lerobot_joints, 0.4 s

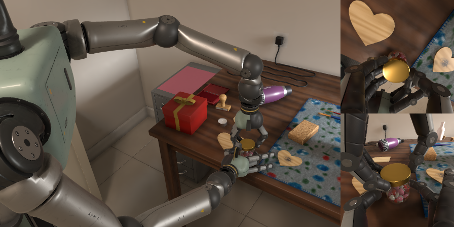R joints 22 0 -39 61 -17 1 99, 637 169 38, 60 76 -25, 79 -62 1, 44, tips 0 -32 144, 23 93 137, 0 29 146, -23 93 137. L joints 84 17 -108 56 -71 7 -69, 644 177 72, -1 0 -100, 94 -33 -1, 49, tips 0 32 144, 23 -27 146, 0 -35 147, -23 -26 146. Torso joints 753. Camera 356 -686 879, 3 81 -59, 99 -11 -11
{"right_j1.pos": 21.7, "right_j2.pos": -0.3, "right_j3.pos": -39.3, "right_j4.pos": 60.7, "right_j5.pos": -16.9, "right_j6.pos": 1.0, "right_j7.pos": 99.1, "right_grip.pos": 35, "right_thumb_x.pos": 0.0, "right_thumb_y.pos": -32.0, "right_thumb_z.pos": 144.3, "right_index_x.pos": 23.0, "right_index_y.pos": 93.4, "right_index_z.pos": 136.9, "right_middle_x.pos": 0.0, "right_middle_y.pos": 29.4, "right_middle_z.pos": 146.3, "right_ring_x.pos": -23.0, "right_ring_y.pos": 93.4, "right_ring_z.pos": 136.9, "left_j1.pos": 84.4, "left_j2.pos": 17.0, "left_j3.pos": -108.5, "left_j4.pos": 55.6, "left_j5.pos": -70.5, "left_j6.pos": 6.7, "left_j7.pos": -68.8, "left_grip.pos": 39, "left_thumb_x.pos": 0.0, "left_thumb_y.pos": 31.5, "left_thumb_z.pos": 144.4, "left_index_x.pos": 23.0, "left_index_y.pos": -27.0, "left_index_z.pos": 145.6, "left_middle_x.pos": 0.0, "left_middle_y.pos": -35.4, "left_middle_z.pos": 147.0, "left_ring_x.pos": -23.0, "left_ring_y.pos": -26.5, "left_ring_z.pos": 145.6, "t1.pos": 752.9}

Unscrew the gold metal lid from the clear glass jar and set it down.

{"right_j1.pos": 21.6, "right_j2.pos": -0.3, "right_j3.pos": -39.2, "right_j4.pos": 60.9, "right_j5.pos": -16.6, "right_j6.pos": 0.7, "right_j7.pos": 99.2, "right_grip.pos": 21, "right_thumb_x.pos": 0.0, "right_thumb_y.pos": -2.9, "right_thumb_z.pos": 134.7, "right_index_x.pos": 23.0, "right_index_y.pos": 83.8, "right_index_z.pos": 142.2, "right_middle_x.pos": 0.0, "right_middle_y.pos": -12.9, "right_middle_z.pos": 127.1, "right_ring_x.pos": -23.0, "right_ring_y.pos": 83.8, "right_ring_z.pos": 142.2, "left_j1.pos": 83.1, "left_j2.pos": 16.9, "left_j3.pos": -105.0, "left_j4.pos": 54.3, "left_j5.pos": -72.8, "left_j6.pos": 4.3, "left_j7.pos": -44.4, "left_grip.pos": 27, "left_thumb_x.pos": 0.0, "left_thumb_y.pos": 2.7, "left_thumb_z.pos": 134.6, "left_index_x.pos": 23.0, "left_index_y.pos": -14.6, "left_index_z.pos": 142.9, "left_middle_x.pos": 0.0, "left_middle_y.pos": -12.5, "left_middle_z.pos": 142.1, "left_ring_x.pos": -23.0, "left_ring_y.pos": -15.1, "left_ring_z.pos": 142.7, "t1.pos": 751.7}
